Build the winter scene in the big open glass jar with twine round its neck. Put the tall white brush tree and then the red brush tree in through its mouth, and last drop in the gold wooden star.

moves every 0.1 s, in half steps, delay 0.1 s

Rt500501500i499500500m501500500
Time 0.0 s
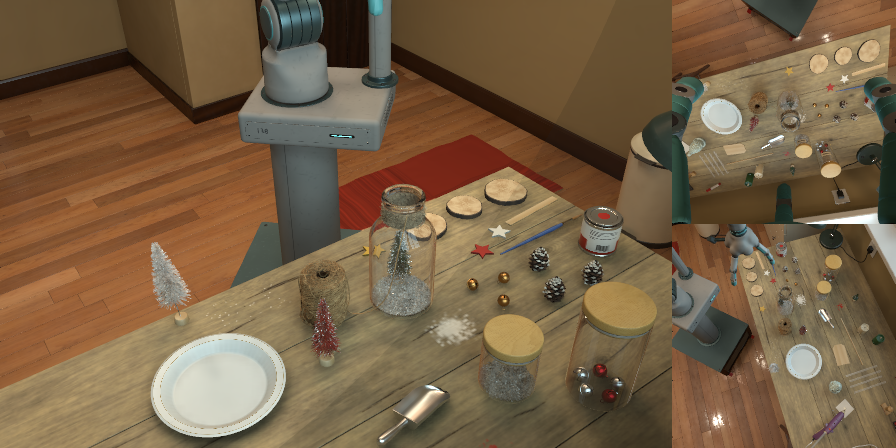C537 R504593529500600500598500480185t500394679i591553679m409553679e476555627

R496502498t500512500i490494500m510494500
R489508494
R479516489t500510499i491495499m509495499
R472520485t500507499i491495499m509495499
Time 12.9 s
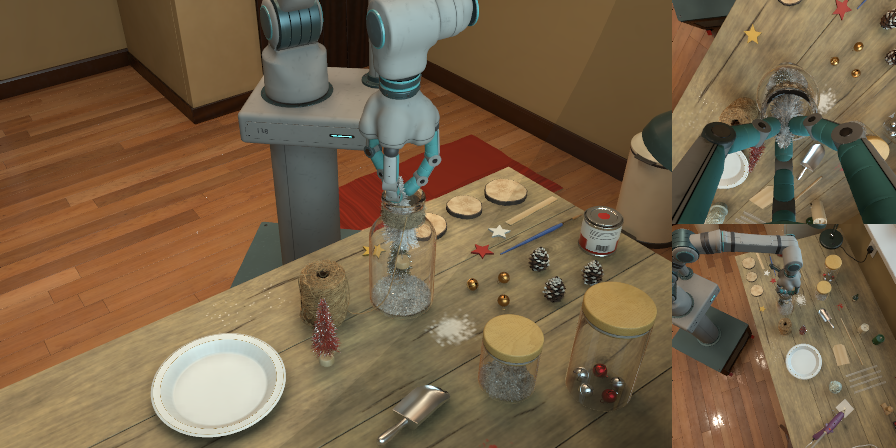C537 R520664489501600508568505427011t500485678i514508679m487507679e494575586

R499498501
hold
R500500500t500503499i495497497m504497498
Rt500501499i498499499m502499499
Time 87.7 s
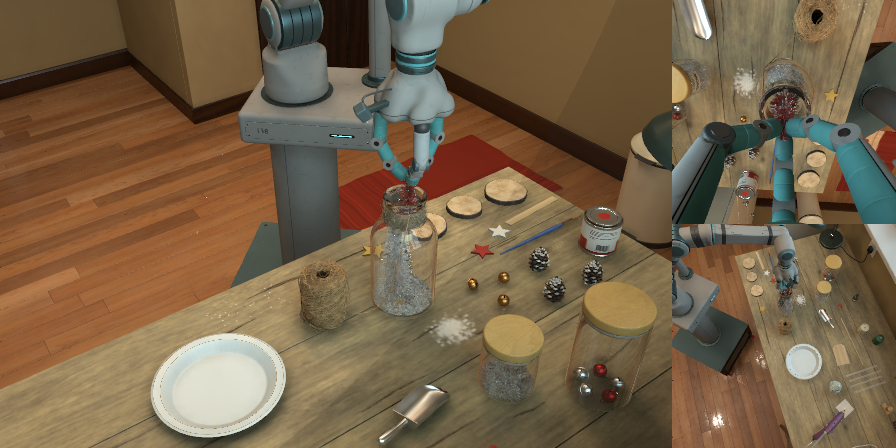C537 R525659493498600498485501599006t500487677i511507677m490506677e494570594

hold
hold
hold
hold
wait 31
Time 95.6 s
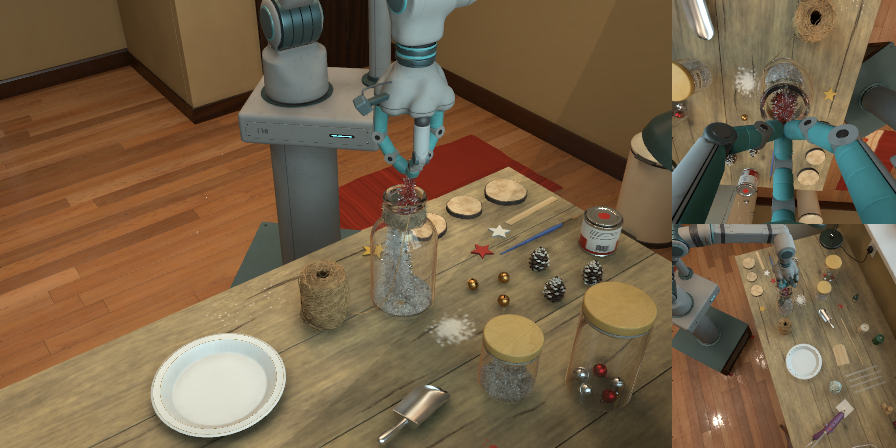C537 R525656493498600498485501599000t500489676i508506676m492504676e494570595

hold
hold
hold
hold
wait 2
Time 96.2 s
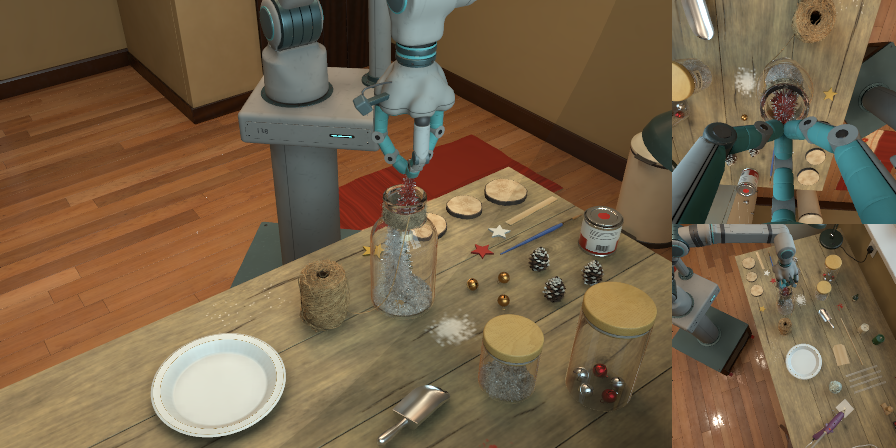C537 R525656493498600498485501599000t500489676i508506676m492504676e494570595

hold
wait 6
Ri494490494m507499496
hold
hold
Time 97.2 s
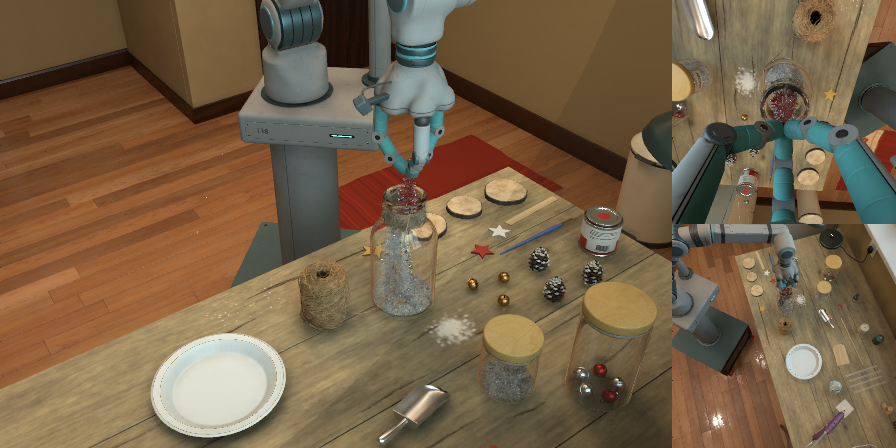C537 R525656493498600498485501599000t500489676i509505676m492504676e494570595

hold
hold
hold
hold
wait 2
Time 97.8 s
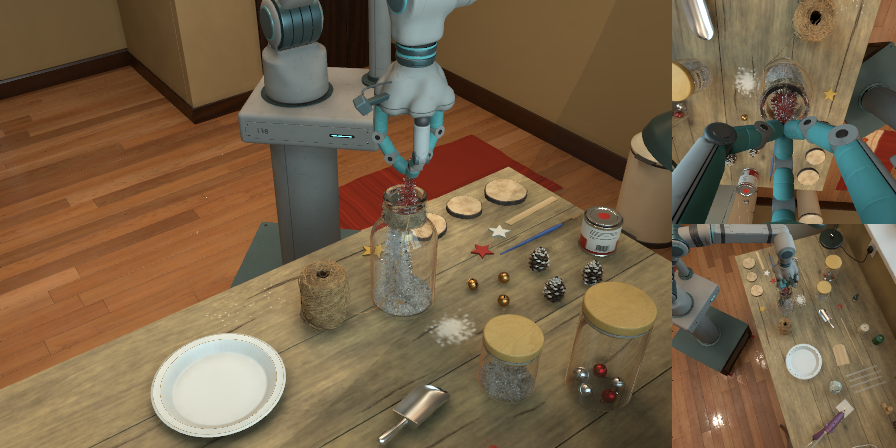C537 R525656493498600498485501599000t500489676i509505676m492504676e494570595

hold
hold
hold
hold
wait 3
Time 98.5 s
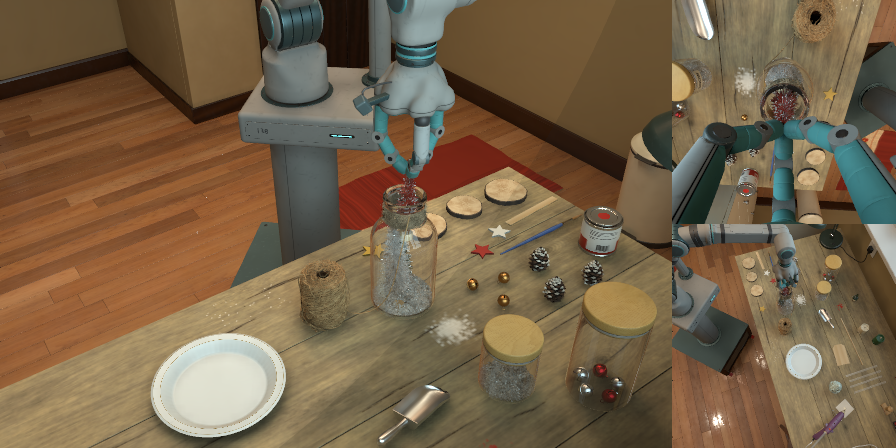C537 R525656493498600498485501599000t500489676i509505676m492504676e494570595

hold
hold
hold
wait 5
Ri494489494m506499497
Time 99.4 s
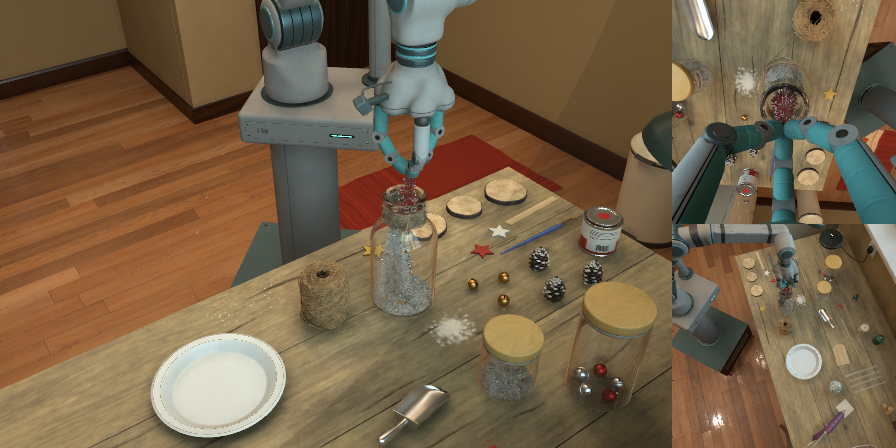C537 R525656493498600498485501599000t500489676i509505676m492504676e494570595

hold
hold
Rt500507496i496490495m503501498
Rt500505497i498492497m501502500
hold
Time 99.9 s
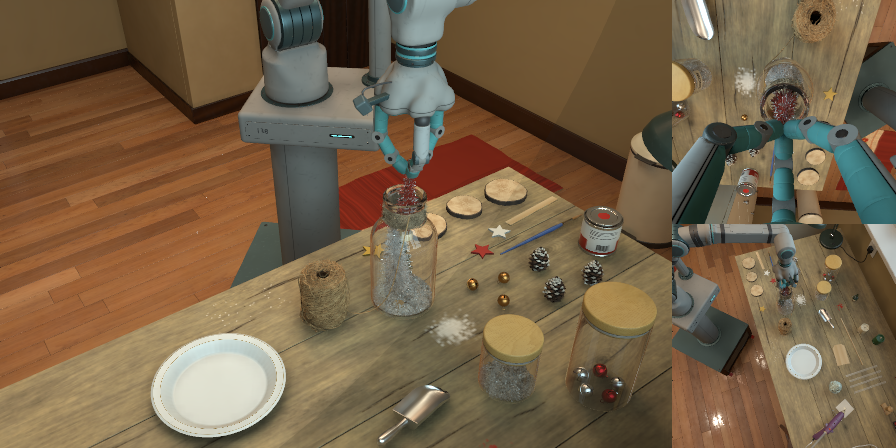C537 R525656493498600498485501599001t500489676i509505676m492505676e494570595

Ri498493497
Rt500506497i497494497m502499499
hold
Ri495497497
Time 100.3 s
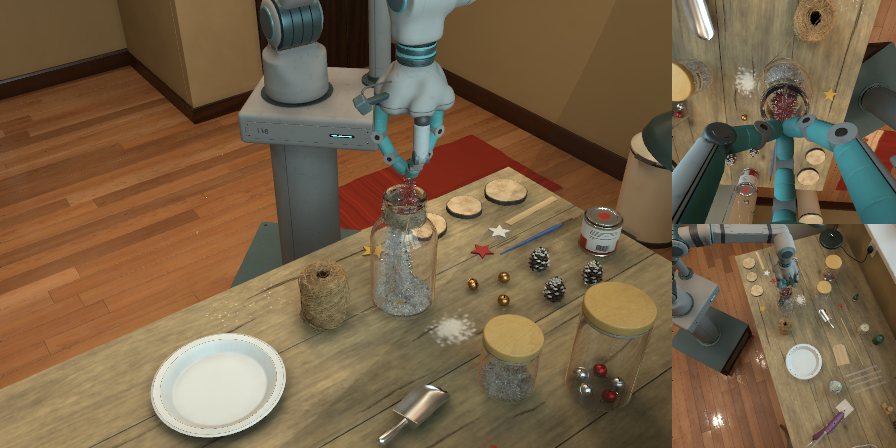C537 R525656493498600498485501599002t500489676i511502676m492506676e494570595

Ri495498497m503498498
Rt500502499i498499499m501499499
Rt500499500i501500500m499500500
Rt500497500i502501500m498501500
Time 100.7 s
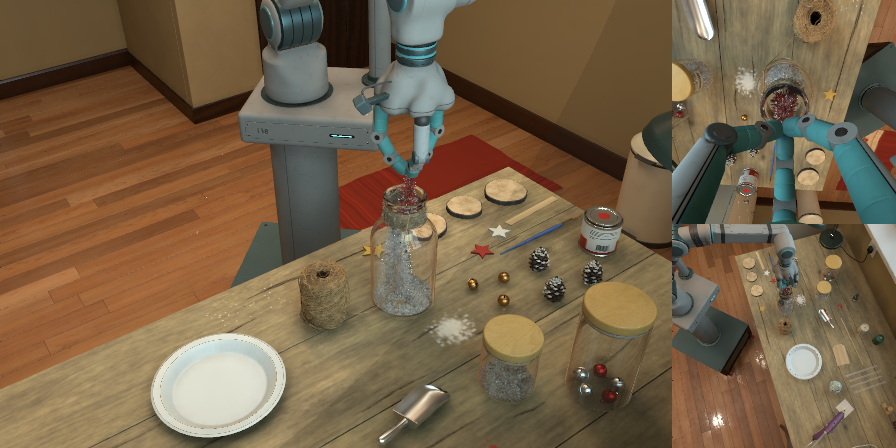C537 R525656493498600498485501599002t500489676i511502676m492506676e494570595

Rt500496500i504502500m496502500
Rt500491501i508506501m491505501
Rt500491502i508507502m491505502
Rt500493502i506507502m492504502
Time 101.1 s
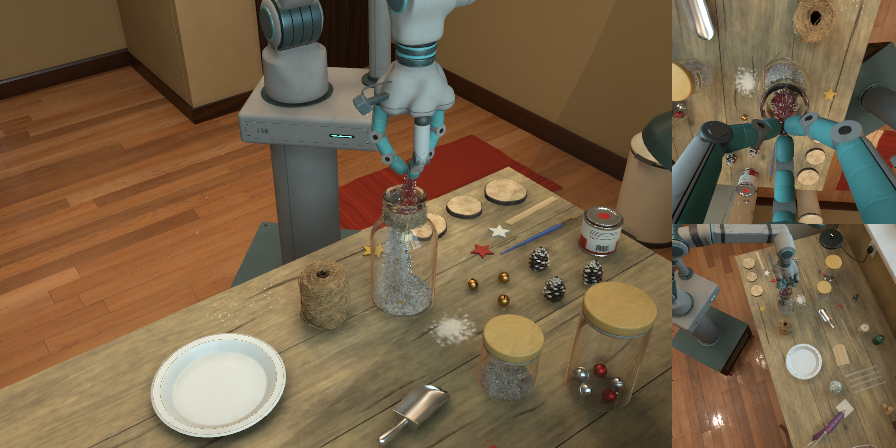C537 R525656493498600498485501599011t500484676i515504676m488508676e494570595

Rt500496502
R499506499i501503501
R499518499
R497526500t500499500i501501501
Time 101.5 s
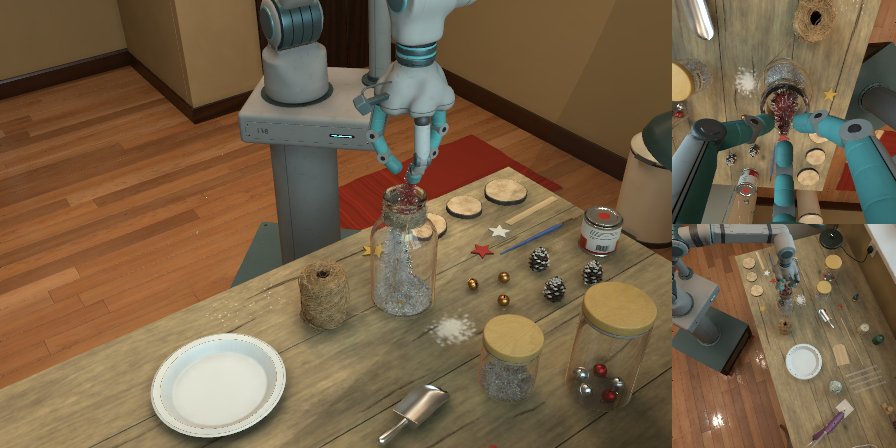C537 R525657492498600498485501599027t500476679i520511678m480512678e494570594

R499526499m499500500
R499518499
hold
hold
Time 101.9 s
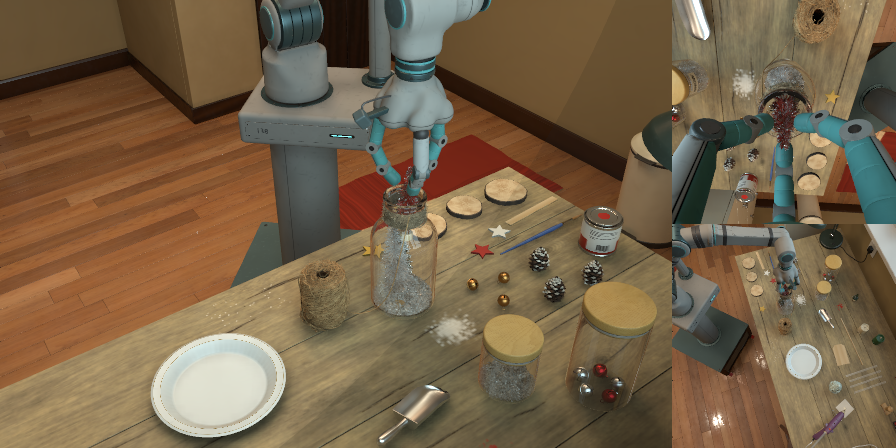C537 R525662492498600499485501599029t500476679i521512679m479512678e494571593

Rt500501500i499499500
Rt500504500i496498500m503498500
hold
Rt500504500i495497500m504498500
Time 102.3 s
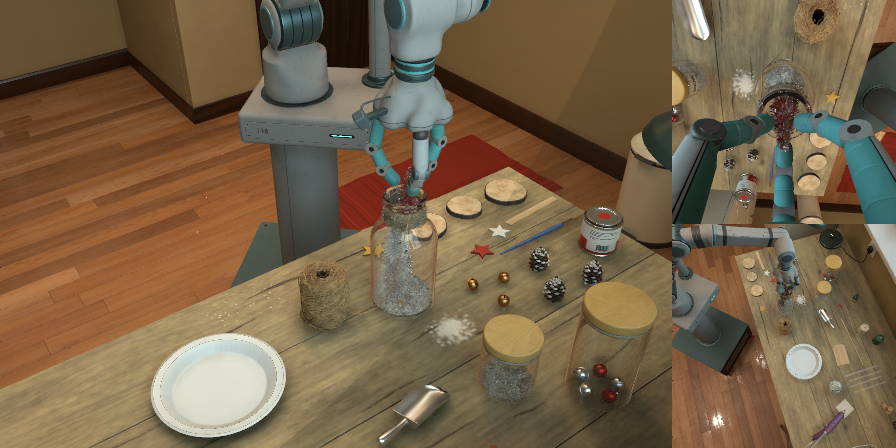C537 R525661492498600498485501599027t500477679i520511679m479512679e494570594

Rt500504500i495497500m504498500
Rt500504500i495497500m504498500
Rt500504500i495497500m504498500
Rt500499500i499500499m504497500
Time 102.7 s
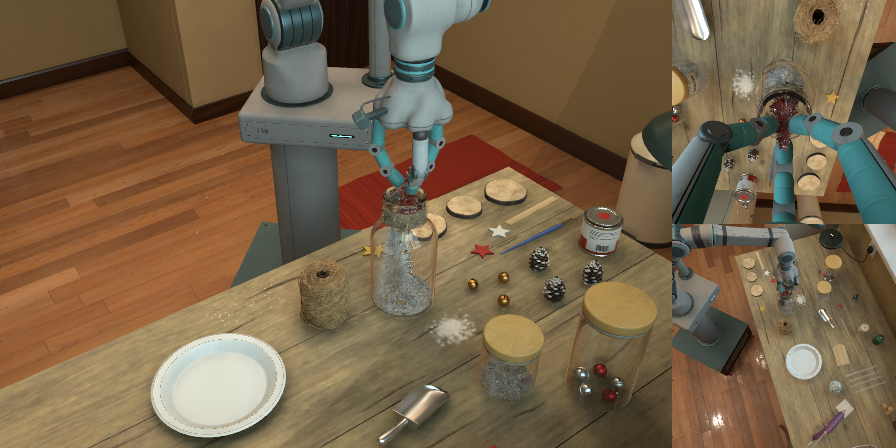C537 R525661492498600498485501599016t500482679i515508680m484509679e494570594

Rt500504498i493496496m505497497
Rt500511494i486492491m512493492
Rt500513494i484491491m513493491
Rt500511494
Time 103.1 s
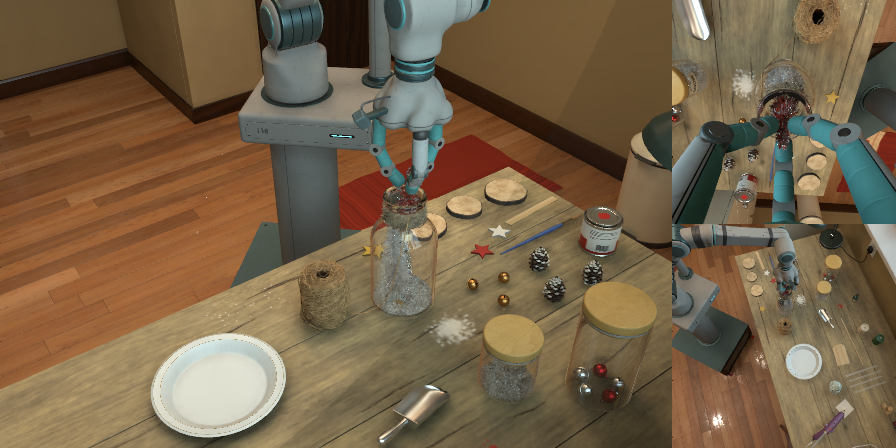C537 R525662492498600498485501599013t500483679i513508679m486508678e494570594

Ri486491491
hold
hold
hold
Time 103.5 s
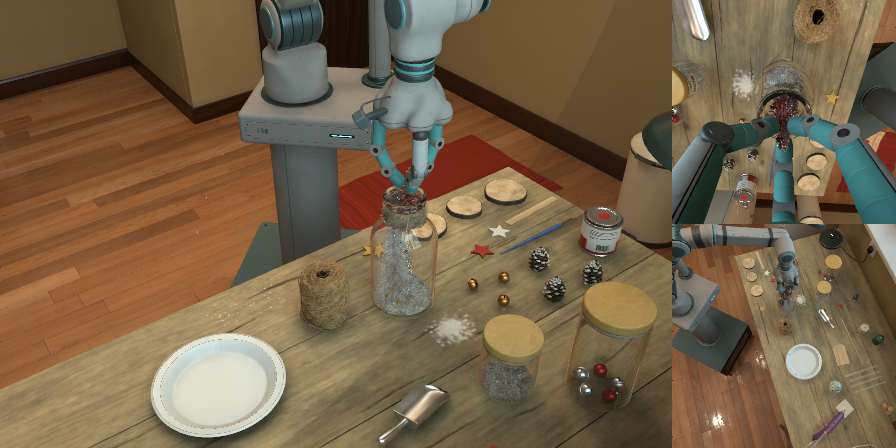C537 R525662492498600498485501599013t500483678i513508679m486508678e494570594

hold
hold
hold
R500496500
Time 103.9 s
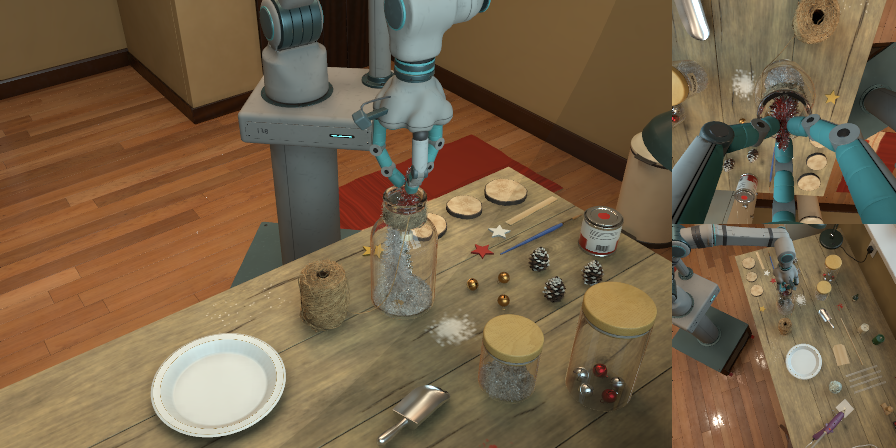C537 R525662492498600498485501599013t500483678i513508679m486508678e494570594

R500494500
R500492500t500511494i485491490m514492491
R500488500t500513493i483489489m516491490
Rt500515492i482488487m517490488
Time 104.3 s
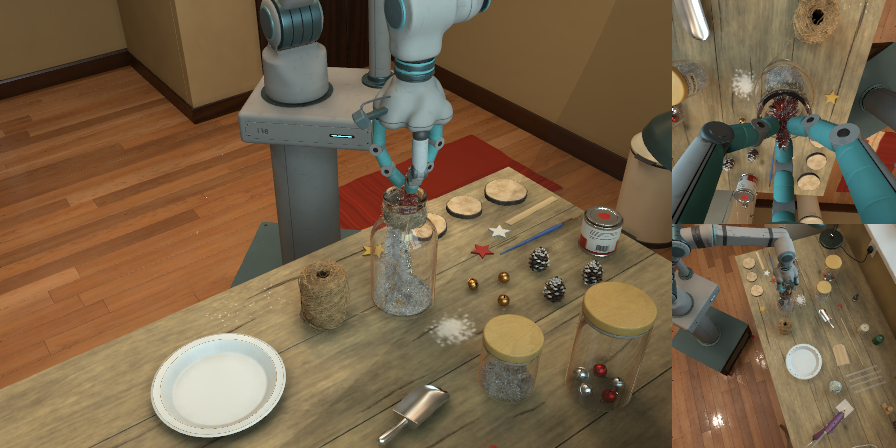C537 R525661492498600499485501599012t500483678i513507679m486508678e494570594

Ri481488486m518490487
Rm518490488
hold
hold
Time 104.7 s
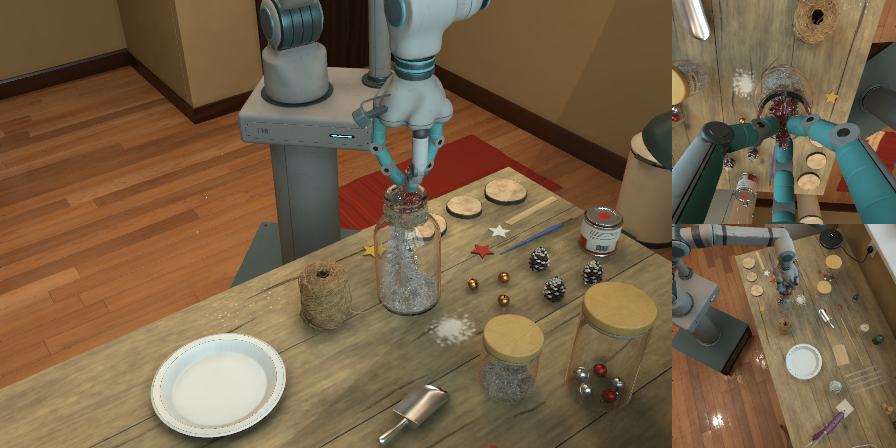C537 R525661492498600499485501599012t500483678i513507679m487508678e494570594

hold
hold
hold
hold
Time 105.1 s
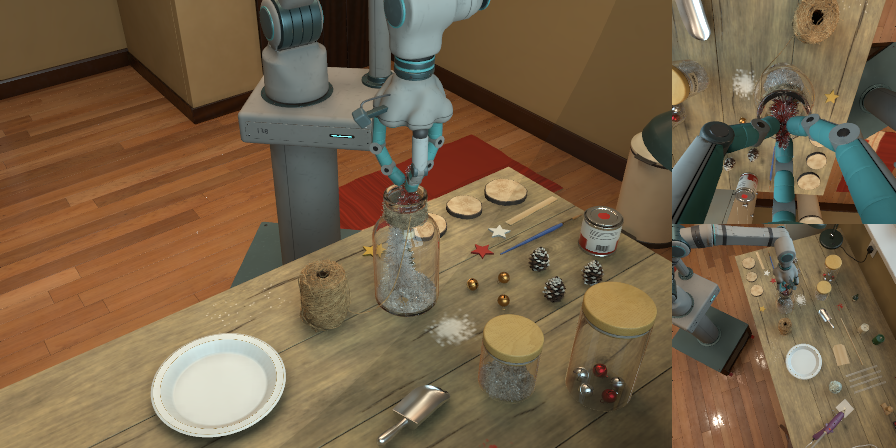C537 R525661492498600499485501599012t500483678i513507679m487508678e494570594

hold
hold
hold
hold
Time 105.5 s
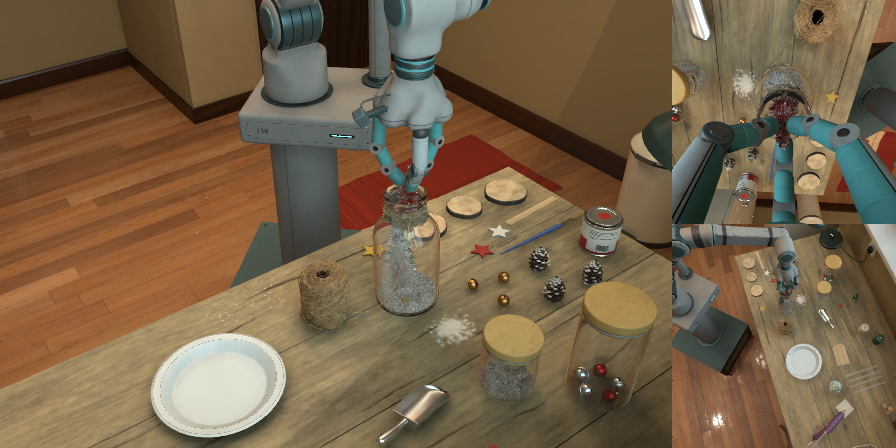C537 R525661492498600499485501599012t500483678i513507679m487508678e494570594

Rt500516491m516489489
hold
hold
hold
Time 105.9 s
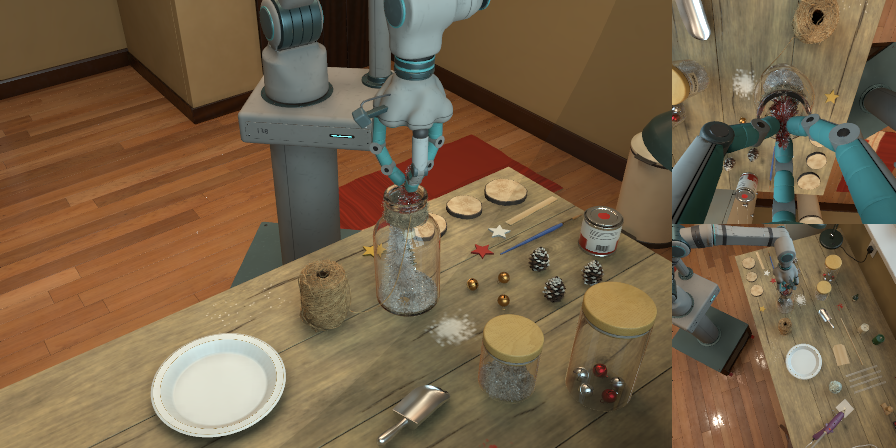C537 R525661492498600499485501599012t500484678i513507679m486508678e494570594

hold
hold
hold
hold
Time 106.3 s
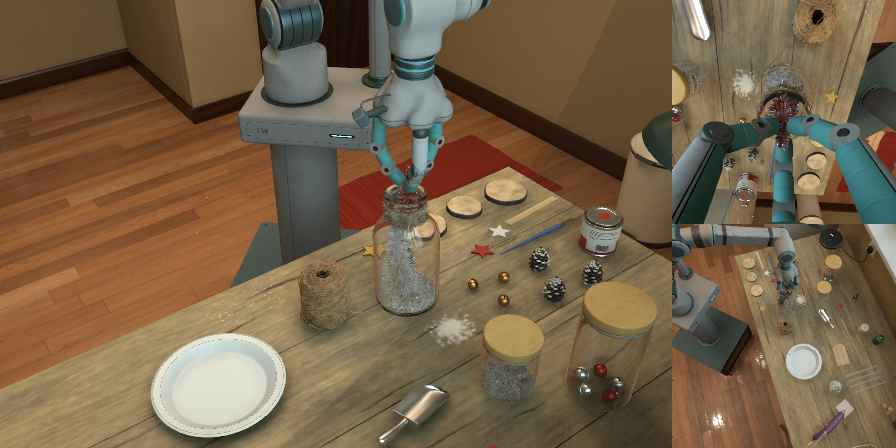C537 R525661492498600499485501599012t500484678i513507679m486508678e494570594

hold
hold
hold
hold
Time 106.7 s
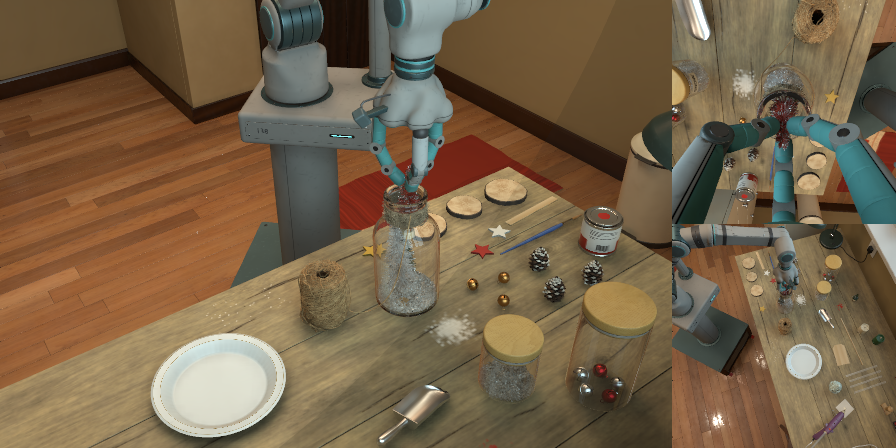C537 R525661492498600499485501599012t500484678i513507679m486508678e494570594

hold
hold
hold
hold
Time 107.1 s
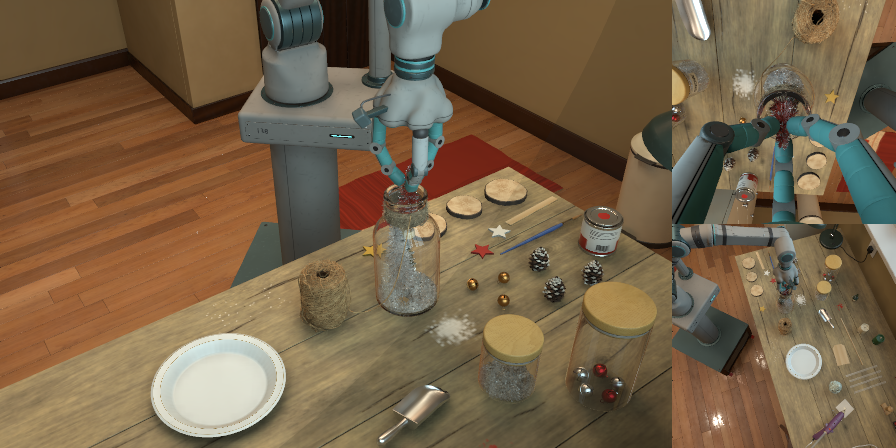C537 R525661492498600499485501599012t500484678i513507679m486508678e494570594

hold
hold
hold
hold
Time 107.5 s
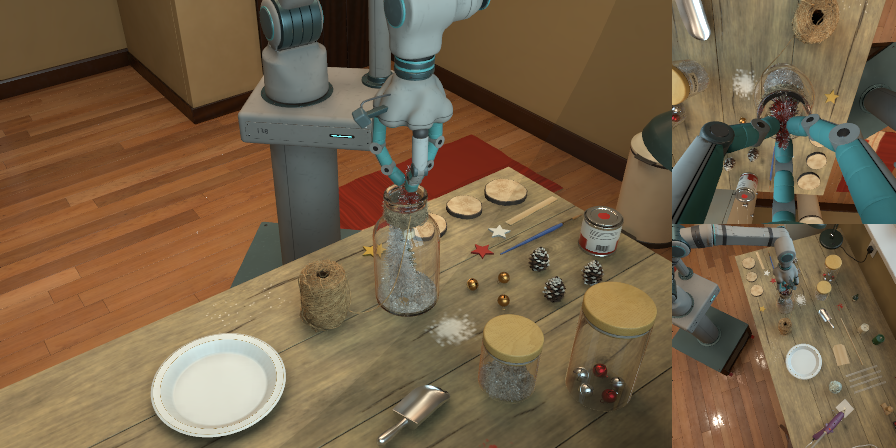C537 R525661492498600499485501599012t500484678i513507679m486508678e494570594

hold
hold
hold
hold
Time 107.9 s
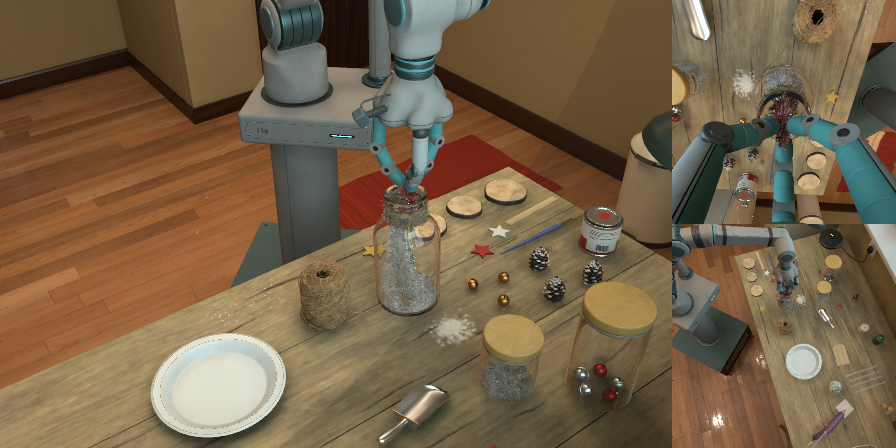C537 R525661492498600499485501599012t500484678i513507679m486508678e494570594

hold
hold
hold
hold
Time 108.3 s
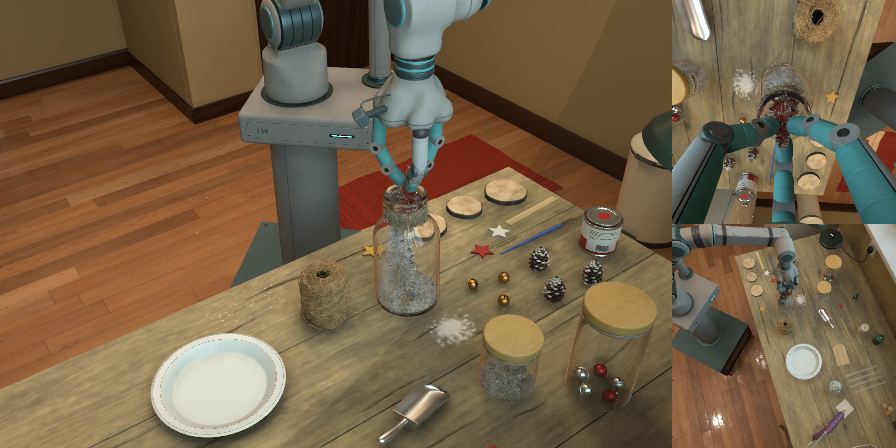C537 R525661492498600499485501599012t500484678i513507679m486508678e494570594

Ri481487486
hold
hold
hold
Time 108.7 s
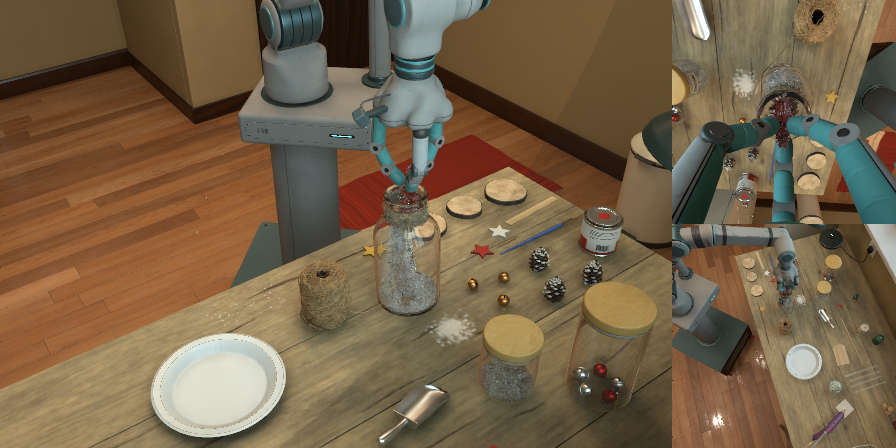C537 R525661492498600499485501599012t500483678i513507679m486508678e494570594

hold
hold
hold
hold
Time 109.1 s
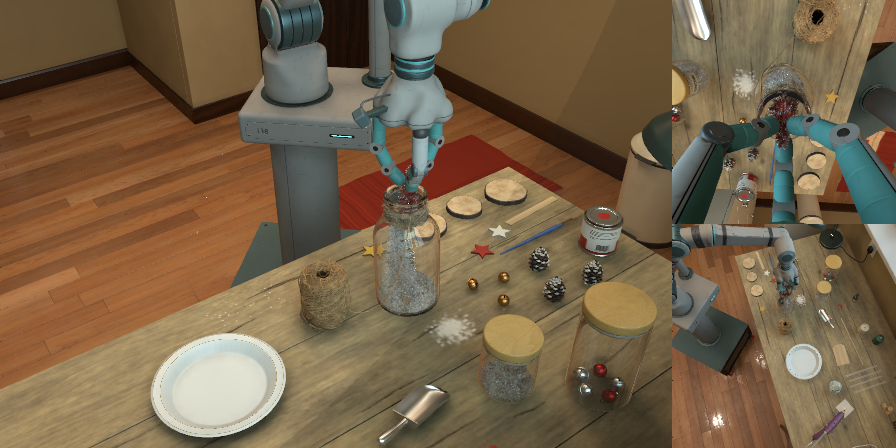C537 R525661492498600499485501599012t500483678i513507679m486508678e494570594

hold
hold
hold
hold
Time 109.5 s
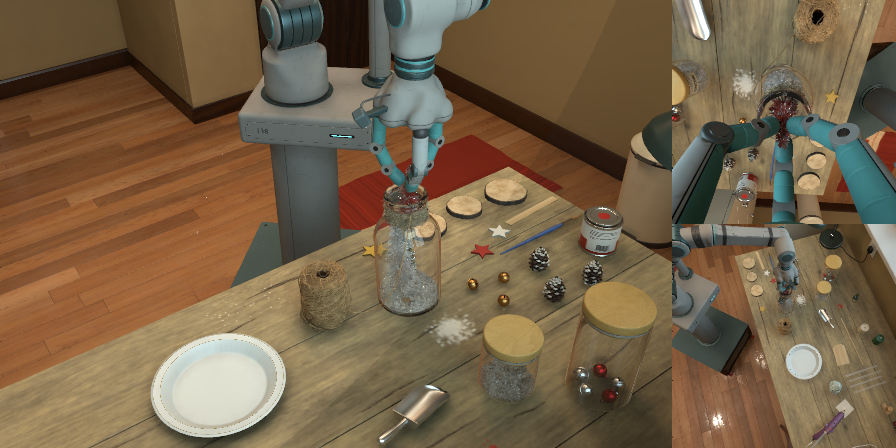C537 R525661492498600499485501599012t500483678i513507679m486508678e494570594

hold
hold
hold
hold
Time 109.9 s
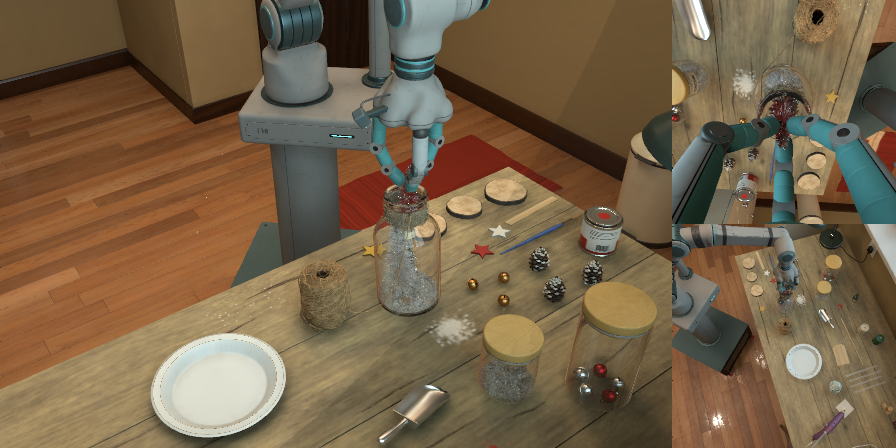C537 R525661492498600499485501599012t500483678i513507679m486508678e494570594

Rt501516491m515489490
hold
hold
hold
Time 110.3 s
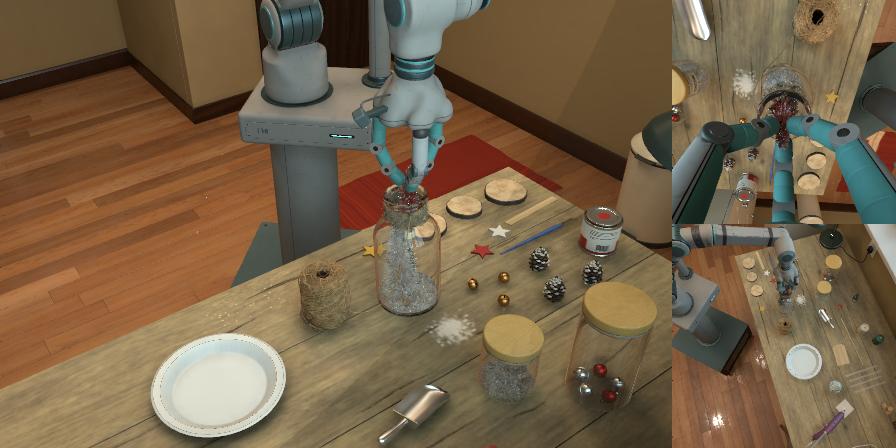C537 R525661492498600499485501599012t500483678i513507679m486508678e494570594

hold
hold
hold
hold
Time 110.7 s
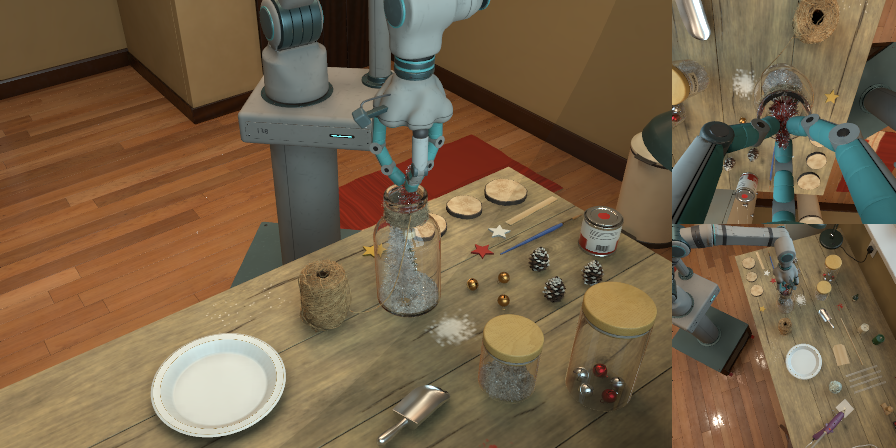C537 R525661492498600499485501599012t500483678i513507679m486508678e494570594

hold
hold
hold
hold
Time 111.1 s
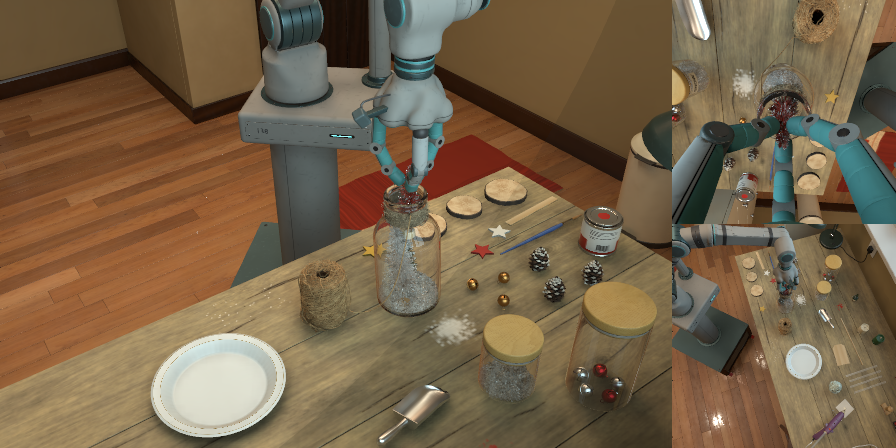C537 R525661492498600499485501599012t500483678i513507679m486508678e494570594

hold
R500496500t501521487i477484482m520486485
R500498500t501523485i473482478m524484482
R500500500t501524485
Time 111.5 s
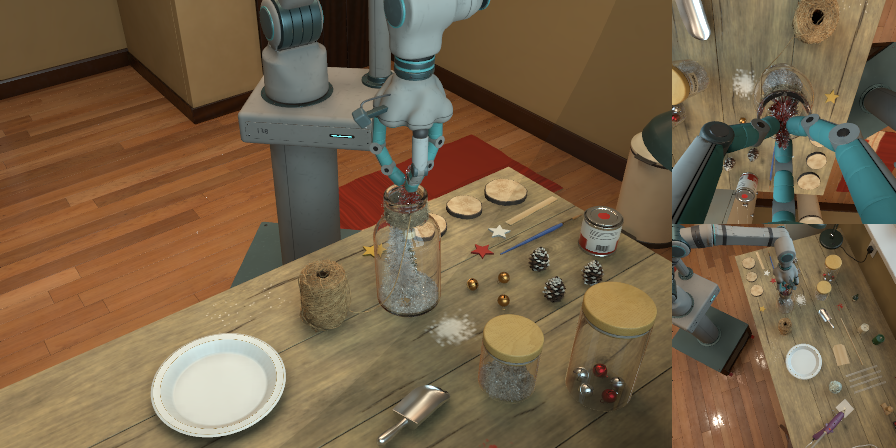C537 R525661492498600499485501599011t500484678i513507679m486508678e494570594

R500500500t501523485
R500502500t501523485
R499504501501500499500
R499506501503500497500
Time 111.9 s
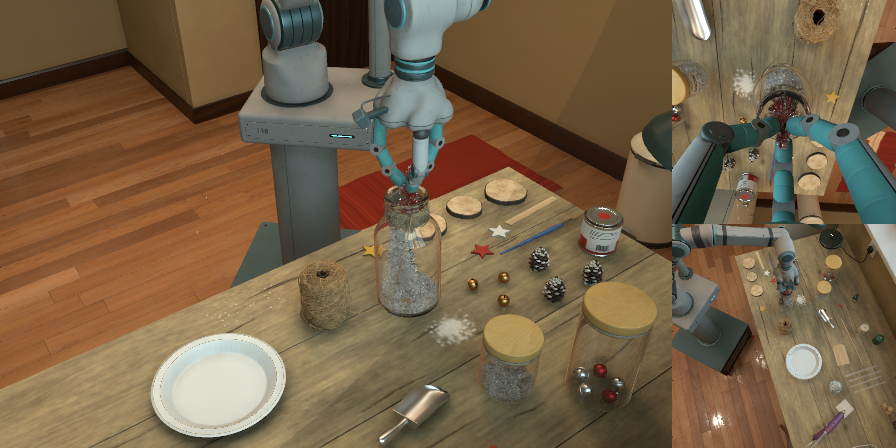C537 R525661492498600498485501599011t500484678i513507679m486508678e494570594

R497508500504500496500t501522487i475483480m522485483
R497508500503500494500t501520488i477484482m520486485
R499508499503500494500t501522487i474483480m522485484
R499506499t501519489i478485483m518487487
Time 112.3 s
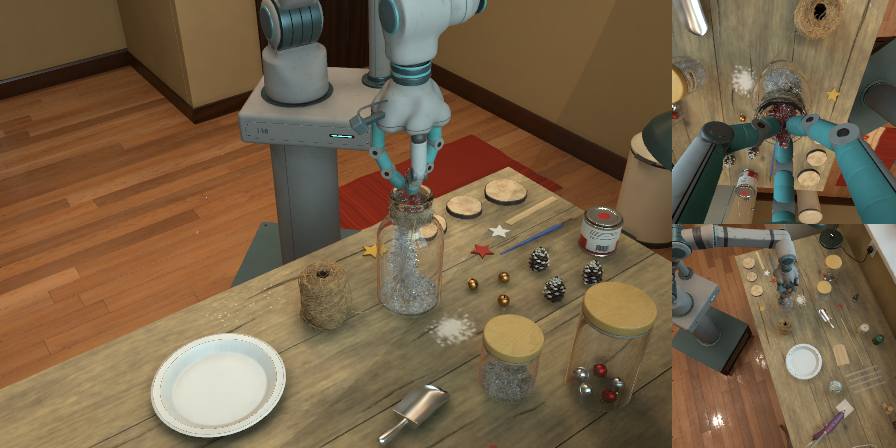C537 R525662492502600501485499599011t500484678i513506679m487508677e493571592

R499506499503500497500t501517491i480487486m515489490
R499506499503500494500
R499508501503500494500t501517490
R499504501t501517490
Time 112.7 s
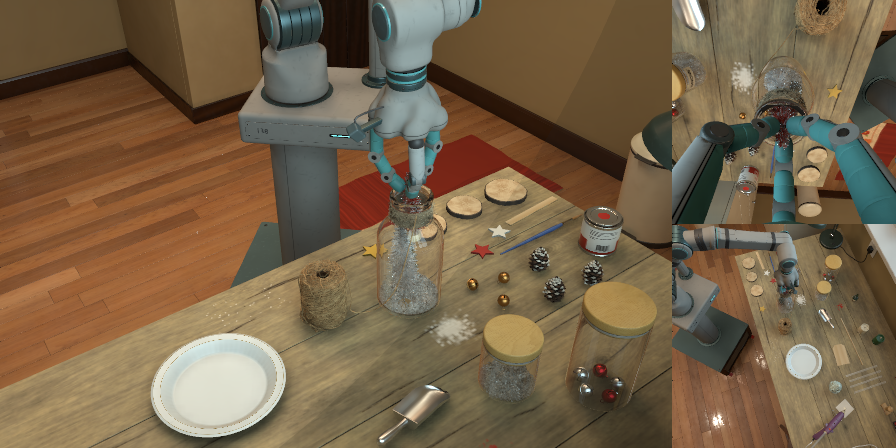C537 R525664492506600503485498599012t500484678i513506679m487508678e493572591

R500502500501500499500
hold
hold
hold
